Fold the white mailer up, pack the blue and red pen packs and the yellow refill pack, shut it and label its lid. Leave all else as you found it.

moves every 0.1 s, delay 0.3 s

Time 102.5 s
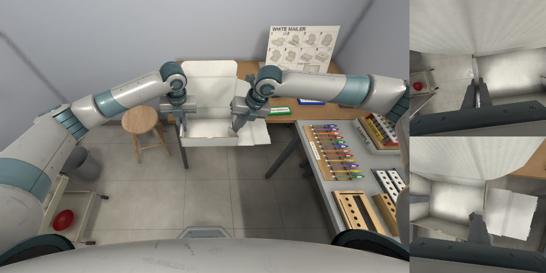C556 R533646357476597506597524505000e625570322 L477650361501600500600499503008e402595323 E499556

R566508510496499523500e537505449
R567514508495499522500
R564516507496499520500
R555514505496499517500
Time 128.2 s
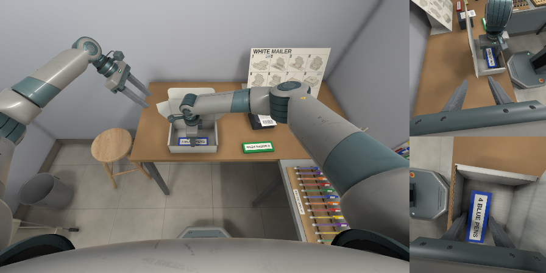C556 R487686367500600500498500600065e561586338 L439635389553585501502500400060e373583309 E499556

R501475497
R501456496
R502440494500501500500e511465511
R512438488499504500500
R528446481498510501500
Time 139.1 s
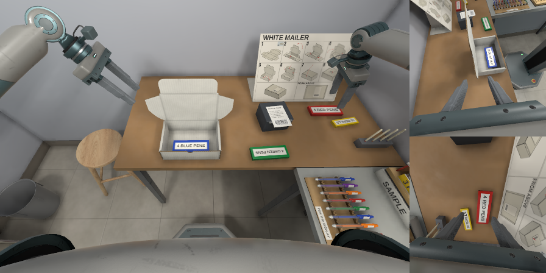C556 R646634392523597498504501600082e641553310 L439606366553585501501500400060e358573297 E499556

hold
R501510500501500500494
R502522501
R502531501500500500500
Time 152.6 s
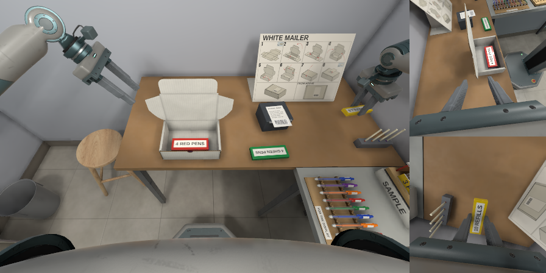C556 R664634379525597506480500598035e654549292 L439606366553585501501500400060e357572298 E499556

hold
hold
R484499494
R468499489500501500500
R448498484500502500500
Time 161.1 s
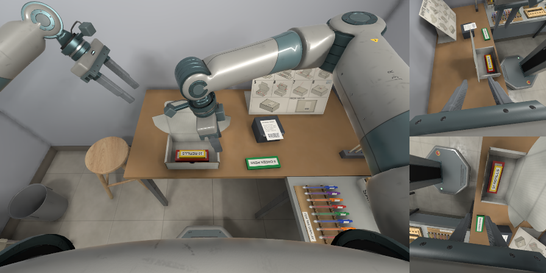C556 R513623327526597500499500600045e578549344 L439604366553585501501500400060e358572298 E499556

hold
hold
hold
hold
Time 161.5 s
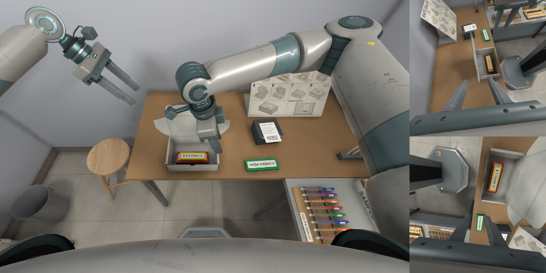C556 R513625327526597500499500600045e578550344 L439606366553585501501500400060e358572297 E499556

R507502510500500507500 L502515498
R514507522500500514503 L502533498
R523511537500500523500 L502554498
R528513546500500529503 L503563499
R531514552500500532500 L502561499
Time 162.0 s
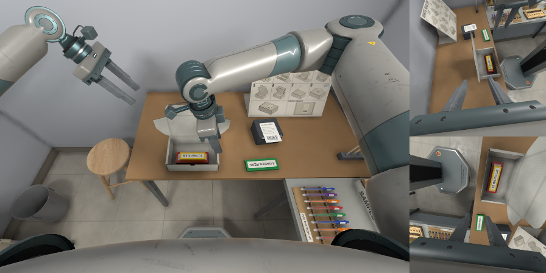C556 R513625328525597500498500600045e579550344 L440607366553585501501500400060e359573297 E499556

R531513553501500533504 L502550498
R531512554501500533500 L500530498
R530511552501500532503 Le501503500
R527509546501501528500
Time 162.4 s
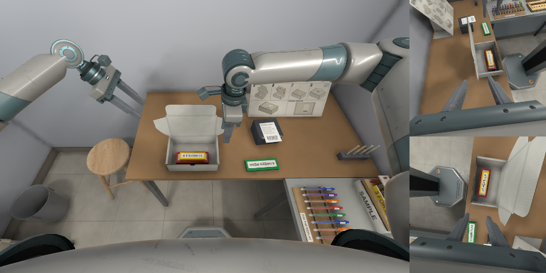C556 R521630343494600499499501600051e609558334 L440628366553585500501500400060e359582294 E499556

R522506537502501523500
R513503523502501514500e514510484
R506501510e505503494
hold
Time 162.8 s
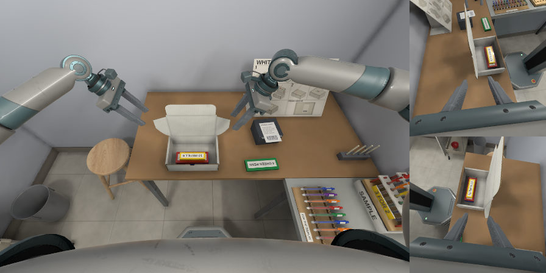C556 R532635363455589498498501600058e634570315 L440635366553585501501500400060e359584293 E499556

R499499499500500500503
hold
hold
hold
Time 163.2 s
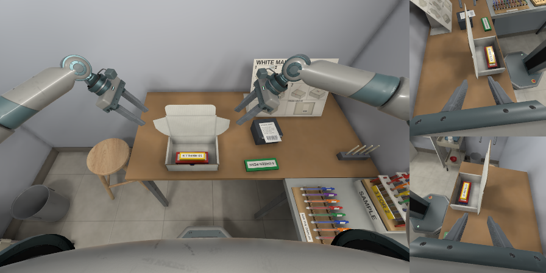C556 R534635367447585500499500600060e636571313 L440635366553585501501500400060e359584293 E499556

hold
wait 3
R499499498
hold
R499499498
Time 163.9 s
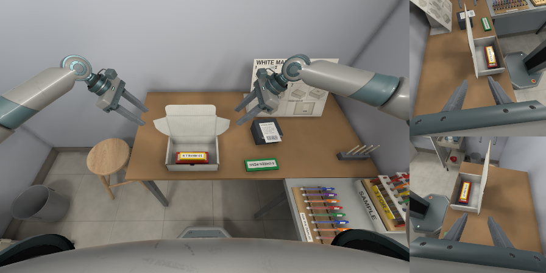C556 R534635367447585499498500600061e635571313 L440635366553585501501500400060e359584293 E499556

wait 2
R494509499 L507509499
R487520499500500501493 L514520500500499500493
R479534499 L522534500
R476540500500501500489 L525539500500500500490
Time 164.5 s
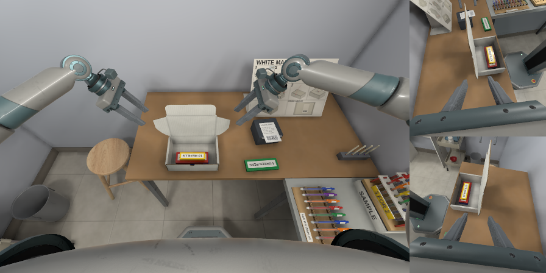C556 R534635367447585499498500600061e635571313 L440635366553585501501500400060e359584293 E499556

R476537499 L525538499
R481529499 L520530499
R489517498501500500500 L512518498
R495507498501500500460 L506507499501499500460
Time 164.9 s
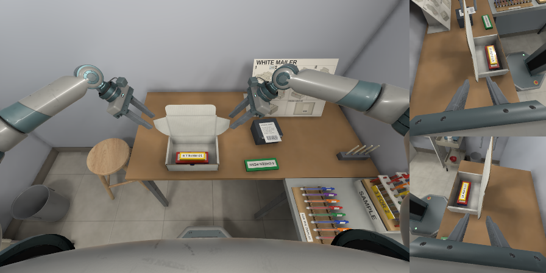C556 R528645367447585499498500600050e630577316 L446645366553585501502500400050e363589295 E499556

R499501499501500500460 L501501499501499500460
R500500499500500500480 L500499499500500500479
L500499499500500500500
hold
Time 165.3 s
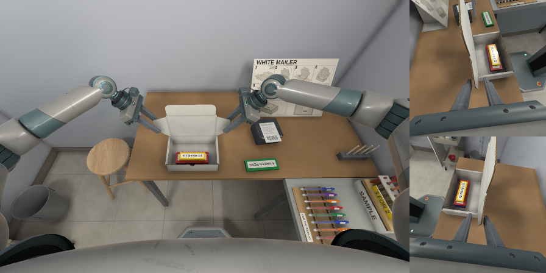C556 R523653367447585499499500600020e626581317 L451654366553585501501500400021e366594296 E499556

hold
R500499498500501500500 L500499498500499500500
R500499495500509500500 L501499496500491500500
R500500492500518500500 L501499493500482500500
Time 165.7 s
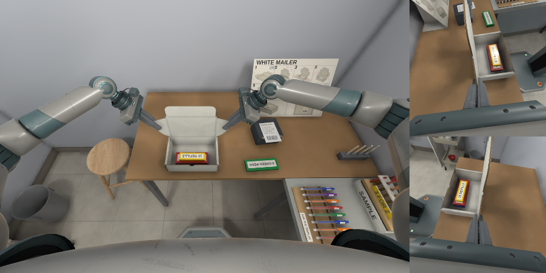C556 R523653367447585499499500600002e626581317 L451654366553585501502500400002e366594296 E499556

R499500489500526500500 L502499490500474500500
R498500488500530500500 L503499488500469500500
R496500487499533500500 L504499487500466500500
R495500487499536500500 L505499487499464500500
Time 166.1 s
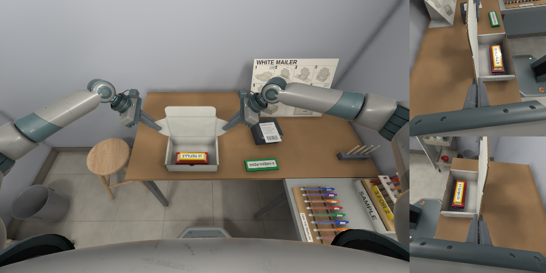C556 R523653365448585509516500599002e629582314 L451654364552585511519501402002e363594291 E499556

R493500487499539500500 L508500488499462500500
R491500488499541500500 L509500488499460500500
R489500490499542500500e467535508 L511500490499458500500
R488500491499543500500 L513500491499457500500
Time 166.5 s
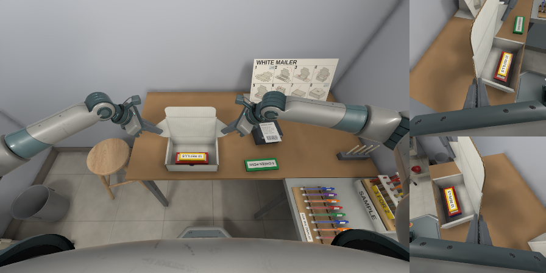C556 R521653361456584530556500583002e630588311 L453654360543585531558500419002e360597284 E499556

R486500493500544500500 L514500493500456500500
R485500494500544500500 L515500494500456500500
R485501494503542501500 L515501494503458499500
R487503493507537502500e439536504 L514503493507463498500
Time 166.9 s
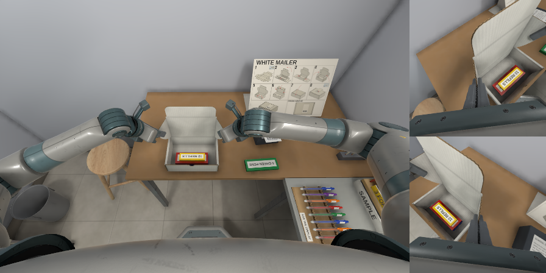C556 R517653358477584548590500543002e617602314 L457653358521585549592500460002e369610284 E499556

R491506490513525502500e461530495 L510506490514476498500
R496509487519512502500e482524487 L506508487519489499500e509523474
R499512485523503501500e497522480 L503511485523498500500e492517462
R500514484526500500500e501523477 L501513484526500500500e488515455
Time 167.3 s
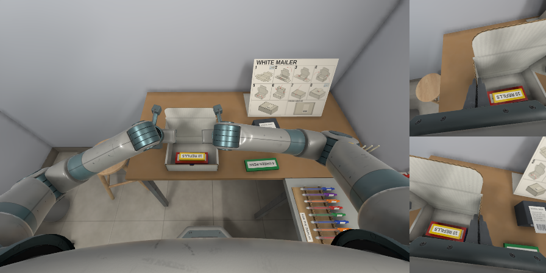C556 R513654356499581559600500502002e599613316 L461654356499581558600500502002e385623287 E499556

R500515486527499500500e501522477 L501515486527501501500e489514454
R500516487526498499500e500520478 L500515488526502501500
R501516489525497498500e500517481 L500515490524503503500
R501515491523496497500e502518477 L499515491523504504500
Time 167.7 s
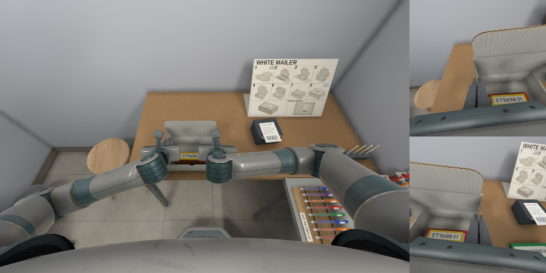C556 R513658352502561579600502496002e595621311 L462658352496561579600498507002e386631275 E499556

R502515492521495497500e504519473 L499514492521505505500
R502513493518495496500e503516476 L499512493518505505500
R501509495512497497500 L500508495511503503500
hold
